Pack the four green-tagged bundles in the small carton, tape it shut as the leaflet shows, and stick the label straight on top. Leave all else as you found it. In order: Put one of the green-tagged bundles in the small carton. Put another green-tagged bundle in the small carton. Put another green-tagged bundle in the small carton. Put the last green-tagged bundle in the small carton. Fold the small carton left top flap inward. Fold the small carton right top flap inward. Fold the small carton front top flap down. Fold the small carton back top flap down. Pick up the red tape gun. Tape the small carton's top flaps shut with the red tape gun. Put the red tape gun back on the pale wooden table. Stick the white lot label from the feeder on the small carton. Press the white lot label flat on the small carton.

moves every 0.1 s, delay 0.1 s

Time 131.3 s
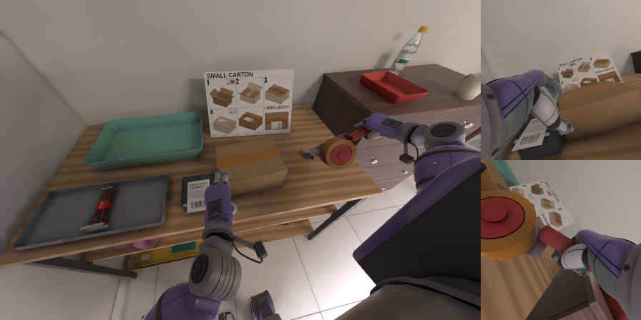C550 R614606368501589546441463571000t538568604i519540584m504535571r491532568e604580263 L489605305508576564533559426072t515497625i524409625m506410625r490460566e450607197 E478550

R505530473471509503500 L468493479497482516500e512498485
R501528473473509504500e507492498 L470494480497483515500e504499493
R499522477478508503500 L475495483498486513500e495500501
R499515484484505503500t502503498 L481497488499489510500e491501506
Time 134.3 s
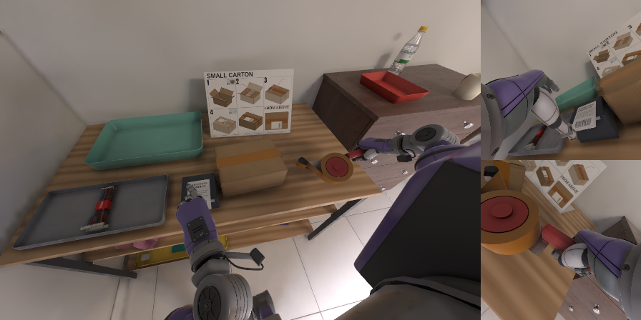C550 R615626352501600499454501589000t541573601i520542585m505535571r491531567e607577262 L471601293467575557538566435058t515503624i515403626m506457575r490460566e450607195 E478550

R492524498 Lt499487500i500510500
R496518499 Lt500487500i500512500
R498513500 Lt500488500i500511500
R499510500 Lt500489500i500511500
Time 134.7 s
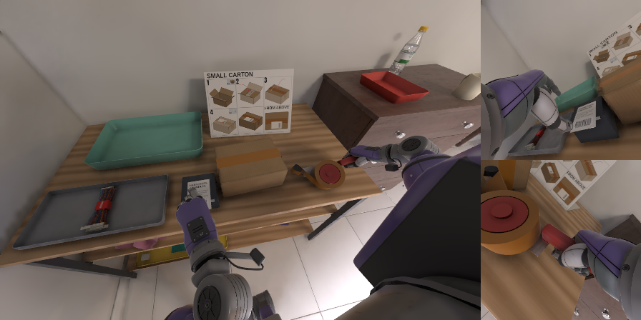C550 R612636351500600500453500588000t541573601i520542585m505535571r491531567e604581262 L471601293467575557538566435037t515488624i515417626m506457575r490460566e450607195 E478550

R500505500 Lt500491500i500512500
R500502499 Lt500491500i500511500
Lt500493500i500506500
Lt500497500i500504500
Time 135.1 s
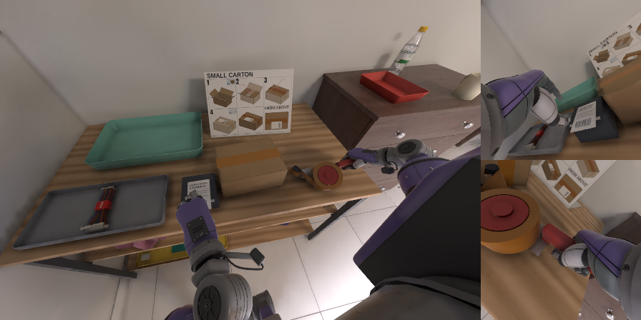C550 R612638351499600500453500589000t541573601i520542584m505535571r491531567e603581263 L471601293467575557538566435019t515477624i515430626m506457575r490460566e450607195 E478550

Rt498509493i500499502m500499502r500499501 Lt501500500
Rt491478519i501501506m500502510r500502511 Lt501494499i501509498m500500498r500500499
Rt489461524i501502507m501503512r500503511 Lt500499500i500501500m500499500r500500501
Rt487459522i501499505m501504512r499504512 Lr500500501
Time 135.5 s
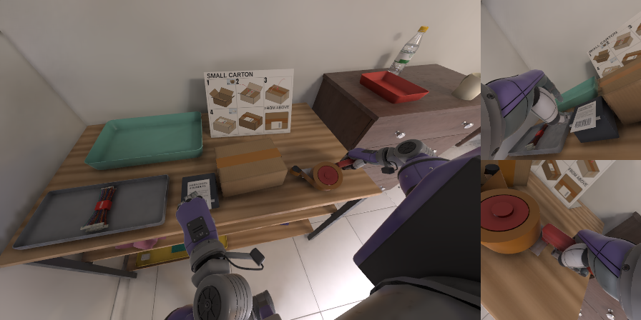C550 R612637351499600500454500589000t539565611i520542589m505535577r491531573e603581263 L471601293467575557538566435012t515473624i516436625m506457574r490460565e450607195 E478550

Rt489455511i500496502m501505511r499505512 Lm500500501r500500501
Rt494475504i500492499m501506511r498506511
Rt498493501i499492499m500507511r499507511
Rt500506500i498493499m499508511r499507511
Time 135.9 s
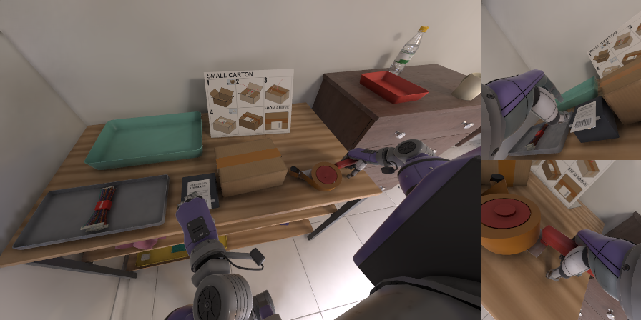C550 R612638351499600500454500589006t527518628i521537592m506541591r490537588e603581263 L471601293467575557538566435014t515474624i515433626m506457574r490460567e450607195 E478550

R500501500500499499500t501509500i498498503m499502506r500503507
Ri499505508m500497504r500500505
R500499500t496507500i502510511m500495502r500498504
Rt488511498i503510510m500497503r500499504
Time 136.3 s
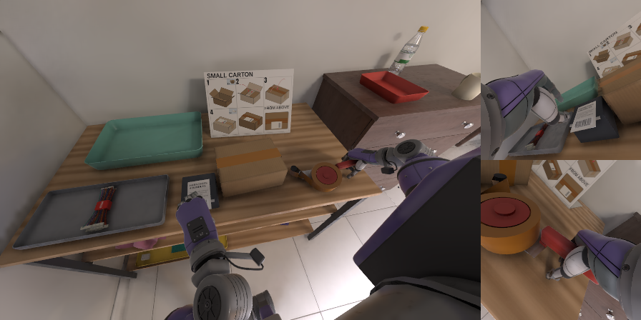C550 R612638351499600499453500588001t527525628i518537598m505543600r490541598e603581263 L471601293467575557538566435014t515474625i515433626m506457574r490460567e450607195 E478550

R500500500t484510498i504511510m500500505r500500505
R499499500t485508496i504508507r500501504
R499500500t498499500i501501501m500500501r500500501
Rt510494502i497494495m500500498r500500497
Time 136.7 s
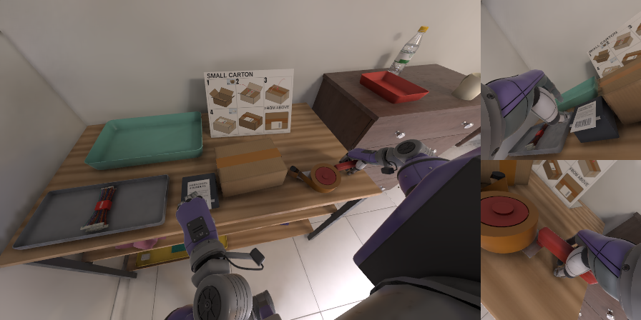C550 R612638351499600500453500588000t511535625i523550610m505543605r489541604e603581263 L471601293467575557538566435014t515474625i515433626m506457574r490460567e450607195 E478550

Rt511494502i497494494m500500497
Rt507496501i497497496m500501498r500502499
Rt502498500i499498498m500502500
Rt499497500i501502503m499505504r499505504
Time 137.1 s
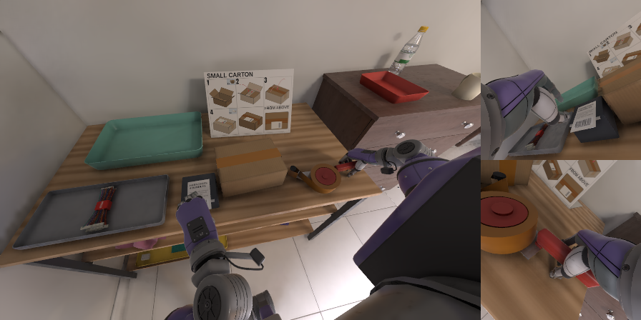C550 R612638351499600500453500588002t521527628i521546605m505543602r490542601e603581263 L471601293467575557538566435014t515474625i515433626m506457574r490460567e450607195 E478550

Rt497489497i505518513m499517513r498517513
Rt494483496i504537519m498529518r498526516
Rt495485496i499551513m499526515r499525513
Rt497493499i493542504m500523509r500521507
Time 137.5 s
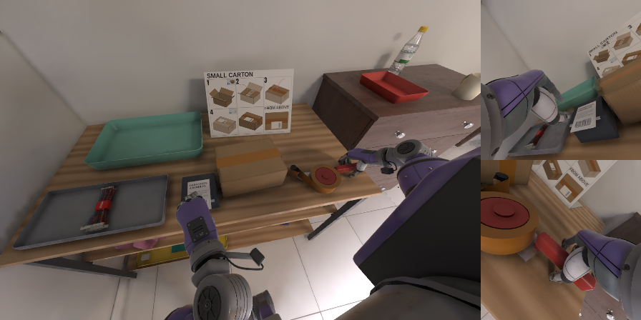C550 R612638351499600500453500588038t517515625i527572623m503565619r487562616e603581263 L471601293467575557538566435014t515474625i515433626m506457574r490460567e450607195 E478550

Rt499500500i494511500r500513504
Ri498492500m501506502r500508502
R500495500i500486501m501500501r500504501
R500487500t500501500i500491501m500499501
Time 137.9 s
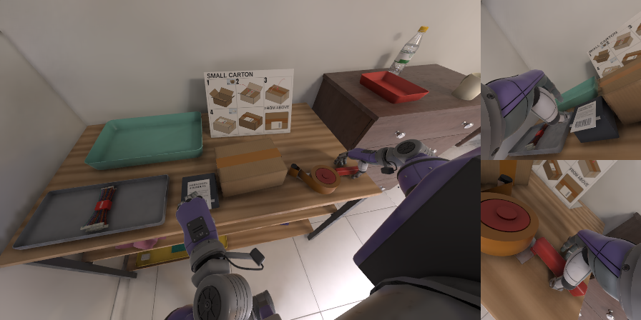C550 R612638351499600500453500588059t515512624i521592625m504581625r487579621e603581263 L471601293467575557538566435014t515474625i515433626m506457574r490460567e450607195 E478550

R501476500i500494501
R501465500i500495500
R498458500i500495500 L501503499
R494458500500500502500i500496500 L502509497
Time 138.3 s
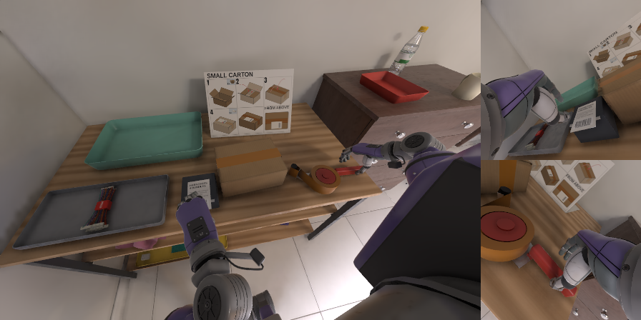C550 R612626352500600500453500588054t515513624i521583625m504580625r487580621e607577261 L471602293467575557538566435014t515474625i515433626m506457574r490460567e450607195 E478550

R483464501500498505500 L504517495501500501500e492498496
R467471503500496510500 L506524493502500501500e489498496
R456477504499495513500 L505524493e491498496
R450480503499495515500 L504519494501500500500e492499498
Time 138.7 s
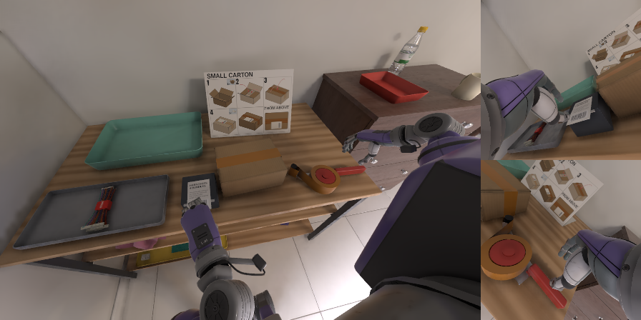C550 R602612352490600500450495586052t515513624i521580625m504580625r487580621e608575262 L473609291466574558537567436014t515474625i515433626m506457574r490460567e447606193 E478550

R448481503499494515500 L503511496e494499501
R446482504499494516500
R448481504499494516500 L500501500
R446481504499494516500
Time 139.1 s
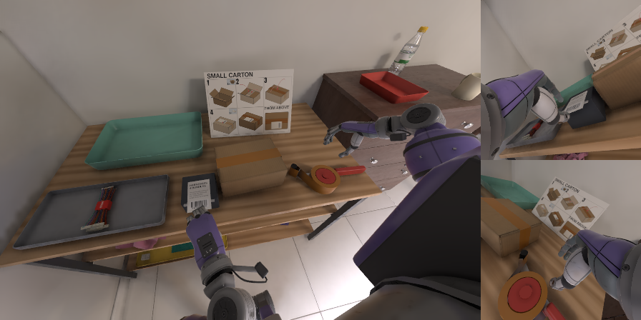C550 R579604353469595496445486582052t515513624i521580625m504580625r487580621e604579266 L474613290466573559537568437014t515474625i515433626m506457574r490460567e445606194 E478550

R448481504499494516500
R446482504499494516500
R449482504500494515500
R451483504500495515500
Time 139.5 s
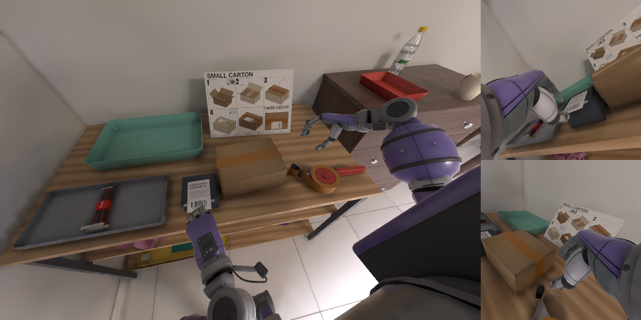C550 R556596354450586491442475577052t515513624i521580625m504580625r487580621e598583272 L474613290466574559537568436014t515474625i515433626m506457574r490460567e445606194 E478550

R459486503500496512500
R471490502499497509500
R485494501500498505500
hold
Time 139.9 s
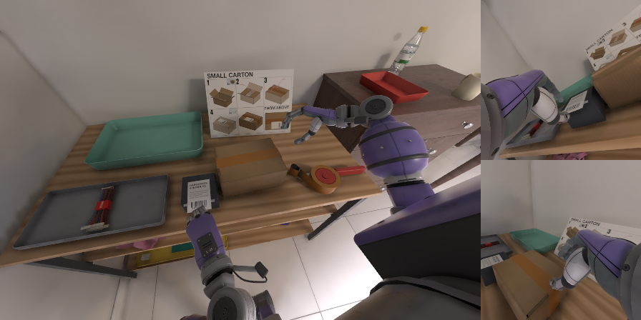C550 R541590355438577487442466574052t515513624i521580625m504580625r487580621e592585276 L474613290466574559537568436014t515474625i515433626m506457574r490460567e445606194 E478550

hold
hold
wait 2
R501501500
hold
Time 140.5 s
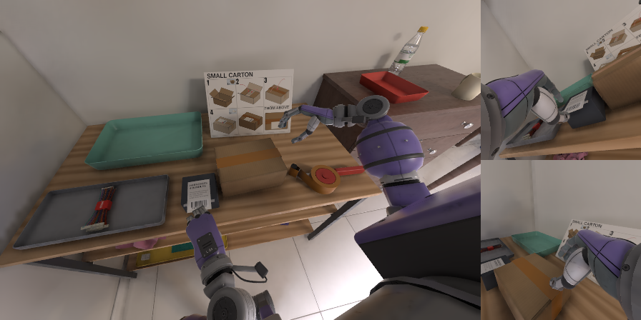C550 R540590355437577487442465574052t515513624i521580625m504580625r487580621e592585276 L474613290466574559537568436014t515474625i515433626m506457574r490460567e445606194 E478550

hold
Ri500499500m500499500 L499501501501500501500
Rt500505500i500495500m500495500r500495500 L496507506502500502500
L494514511504500502500
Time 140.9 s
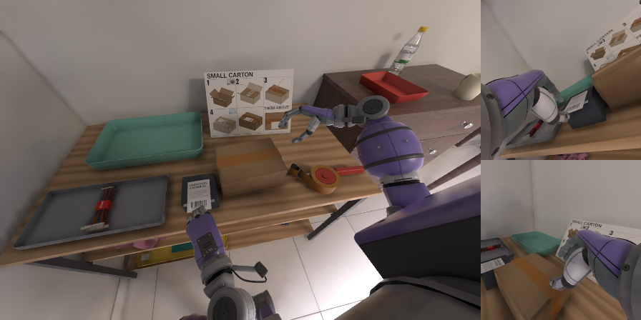C550 R540590355437577487442465574050t515514624i521579626m504579625r487580621e592586276 L473614291465572560536569437014t515474625i515433626m506457574r490460567e445606194 E478550

Ri500495500m500495500r500495500 L491517516505500503500
Rt500504500i500495500m500495500r500495500 L490516517504500502500
Rt500504500i500495500m500495500r500495500 L491512516502500501500
Rt500504500i500495500m500495500r500495500 L492509514
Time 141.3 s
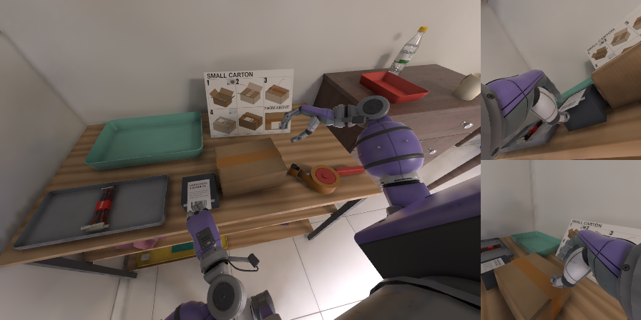C550 R540590355437577487442465574037t515519624i521572626m504572625r487573621e592585276 L470621298463568563534573441014t515474625i515433626m506457574r490460567e443606198 E478550

Rt500504500i500495500m500495500r500496500 L493505511
Rt499504500i500494500m500495500r500496500 L495504508
Rt499504500i500494500m500495500r500496500 L498502504
Rt500504500i500494500m500495500r500496500
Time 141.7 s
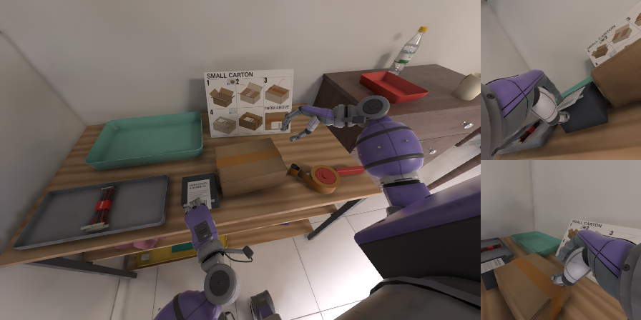C550 R540590355437577487442465574026t515524624i521565626m504566625r487567621e592585276 L467623301463568563534573441014t515474625i515433626m506457574r490460567e442606200 E478550

Rt500505500i500494500m500495500r500496500
Rt500505500i500494500m500495500r500496500
Rt500505500i500494500m500495500r500496500
Rt500505500i500494500m500495500r500496500
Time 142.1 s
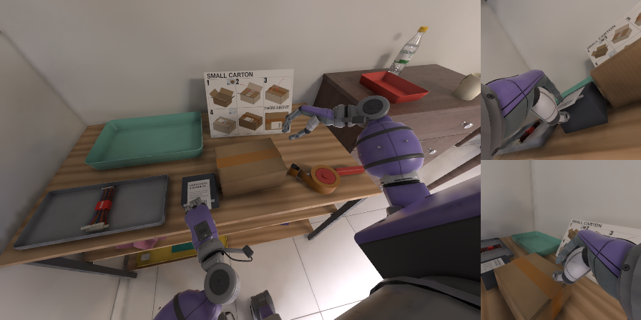C550 R540590355437577487442465574014t515530624i521558626m504560625r487563621e592585276 L467623301463568563534573441014t515474625i515433626m506457574r490460567e442606200 E478550

Rt500505500i500494500m500495500r500496500
Rt500505500i500494500m500494500r500496500
Rt500505500m500494500r500496500
Rt500505500r500496500 Lt500497500i500503500
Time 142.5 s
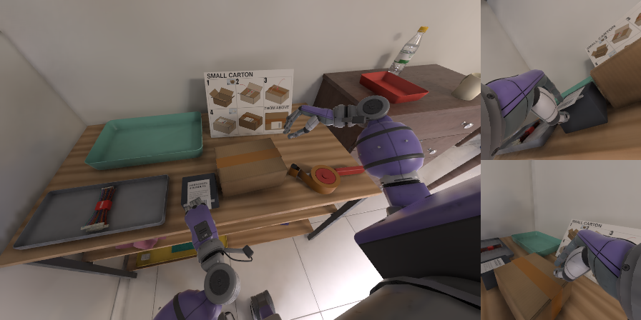C550 R540590355437577487442465574002t515535625i521552626m504553626r487558621e592585276 L467623301463568563534573441014t515474625i515433626m506457574r490460567e442606200 E478550

Rt500505500r500495500 Lt500494500i500506500
Rt500505500r500495500 Lt500494500i500506500
Rt500503500r500496500 Lt500495500i500507500
Rt501510496i499494497m500497498 Lt500495500i501507500
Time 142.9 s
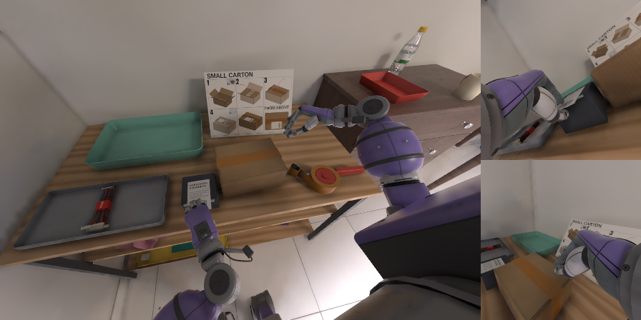C550 R540590355437577487442465574000t515540625i521551626m504551626r487552621e592585276 L467623301463568563534573441005t515468625i516439626m506457574r490460567e442606200 E478550

Rt502519492i499489495m501494497 Lt500495500i501507500
Rt503527487i499484492m501492496 Lt500495500i501507500
Rt503522490i499486494m501495497 Lt500494499i500502499
Rt502512495i500491497m500498499 Lt500497499i500505499
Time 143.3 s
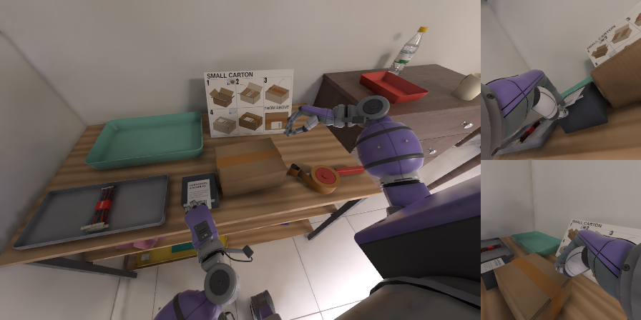C550 R540590355437577487442465574000t514544623i519551625m504548624r487551621e592585276 L468622301463568563534573441000t515465625i516444627m506457574r490460567e442606200 E478550

Rt501502499i502496499m499500500 Lt500493498i501509497m500500499r500500498
Rt500499499i500498499m499501500 Lt501493497i502512496m500500497r500500497
Rt500499499i500498499m500501500
Lt501493498m500500497r500500497
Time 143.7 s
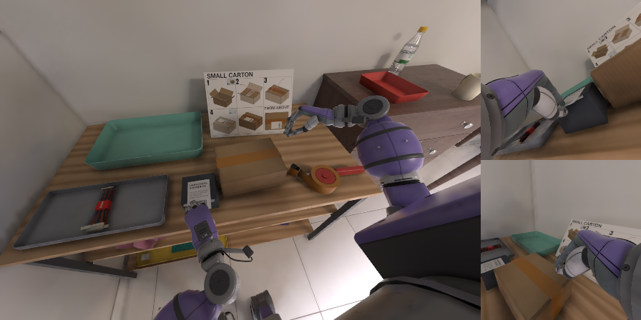C550 R540590355437577487442465574000t514541623i521551626m504549624r487551621e592586276 L467622301463568564534574442000t515463624i516445626m506457572r490460564e442606200 E478550

L500498500m500500497r500500497
L500494500t501493498i502511496m500500497
Rm500499500 L501490498m500500497r500500497
Ri500498499 L503485495498500499500t500494498m500500497
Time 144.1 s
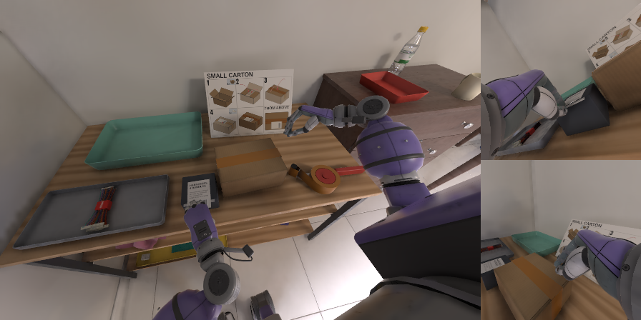C550 R540590355437577487442465574000t514541623i521551626m504550625r487551621e592585275 L467620301463568563534574441000t516461623i517448625m506457569r490460561e442606200 E478550

Rt501502500 L506478491496500498500e503501497
L506470489495500497500i501506498m500500497r500499497e505501498
Ri500498500 L505463491492501495500e509502502
L502458496489502494500m500500497e513503510
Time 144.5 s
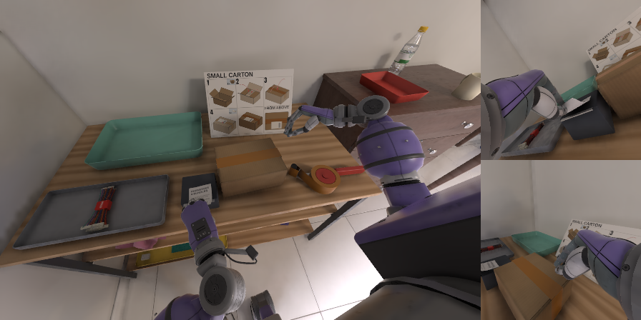C550 R540590355437577487442465574000t515541623i522551626m504549625r487551621e592585276 L470608297466574558537567436000t515461623i517450625m506457565r490459557e444607199 E478550

L496454507490506495500m500499498r500499499e507502523
Rt500503500i499497499 L491456519492510497500e497500534
L495463527495515499500
L504469530496520499500
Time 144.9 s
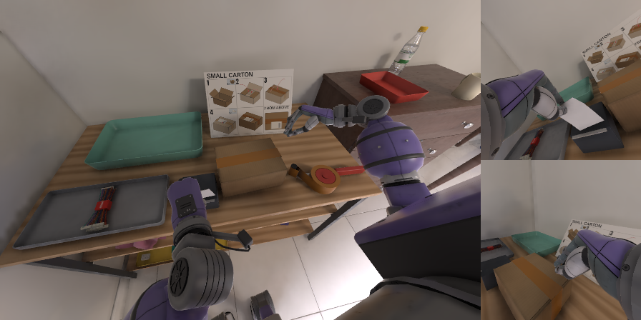C550 R540590355437577487442465574000t514541624i521551626m504549625r487551621e592585276 L468591303478582552531557424000t515461623i517450625m506456563r490458556e444607211 E478550

Rt501503499 L517476531497524499500
L526481532497526499500e480487546
L529486532498526499500e477483544
L528488533498526499500
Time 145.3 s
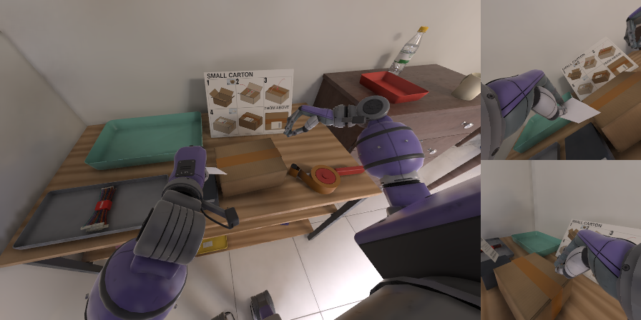C550 R540590355437577487442465574000t515541624i521551626m504549625r487551621e592585276 L478583316497585553502553415000t515461623i517450625m506456563r490458556e437602229 E478550

L526492533500526498500
L524496532502526497500
L520500531504524496500
L518502532506523494500
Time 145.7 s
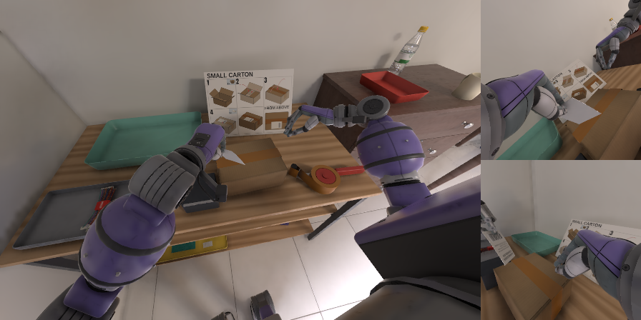C550 R540590355437577487442465574000t515541624i521551626m504549625r487551621e592585276 L489580329518584552473555421000t515461623i517450625m506456563r490458556e429595241 E478550

L515506531507522493500
L513508530508522493500
L511508528508520493500
L511508526507518493500
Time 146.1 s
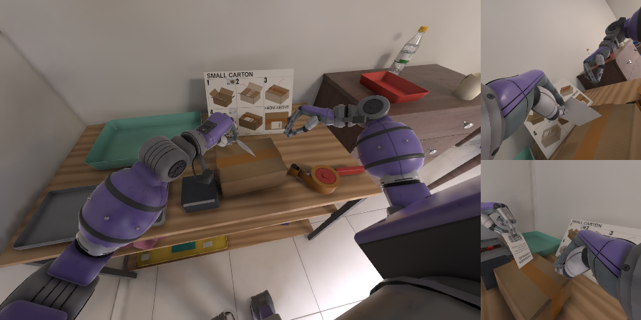C550 R540590355437577487442465574000t515541624i521551626m504549625r487551621e592585276 L496582341541576551456565439000t515461623i517450625m506456563r490458556e421585248 E478550

L510507522506516494500
L505505517505511495500
L499506515503506497500
L498507514502504498500e504490511
